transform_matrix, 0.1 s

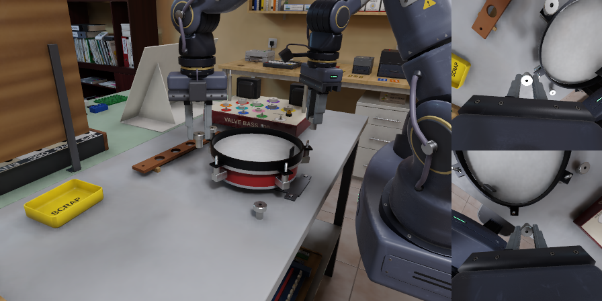R 321 -101 136, 1 0 -100, 70 -72 0, 25. L 493 139 138, 0 0 -100, -83 -56 0, 23. Base. Camera 141 644 369, 45 -79 -40, -87 -50 1
right matrix: 0.718 0.696 0.007 0.321 0.696 -0.719 0.004 -0.101 0.007 0.002 -1.000 0.136; gripper: 0.025
left matrix: 0.563 -0.827 -0.002 0.493 -0.827 -0.563 -0.002 0.139 0.001 0.002 -1.000 0.138; gripper: 0.023
base: 0.000 0.000 0.000

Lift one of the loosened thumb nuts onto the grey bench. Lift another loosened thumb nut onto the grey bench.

right matrix: 0.902 0.432 0.000 0.323 0.432 -0.902 -0.004 -0.125 -0.002 0.003 -1.000 0.114; gripper: 0.015
left matrix: 0.143 -0.990 -0.003 0.511 -0.990 -0.143 0.000 0.145 0.000 0.003 -1.000 0.125; gripper: 0.014
